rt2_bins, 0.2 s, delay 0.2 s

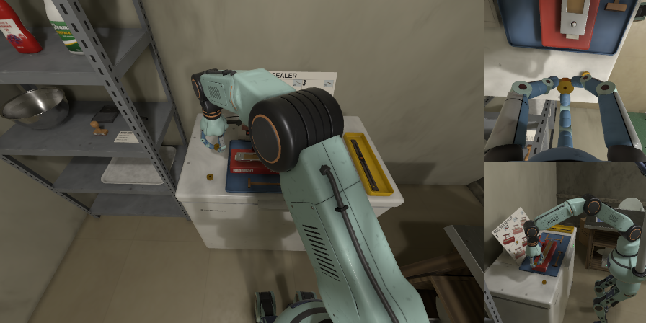R 544 307 129, 1 1 -100, -89 45 -1, 22, tips 0 -19 146, 17 9 146, -16 9 146. Base. Head 0 52. Camera 48 210 665, 62 0 -79, 0 -100 0

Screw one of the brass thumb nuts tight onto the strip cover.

0 125 106 127 126 128 173 242 128 128 128 128 128 128 128 128 128 128 128 128 128 128
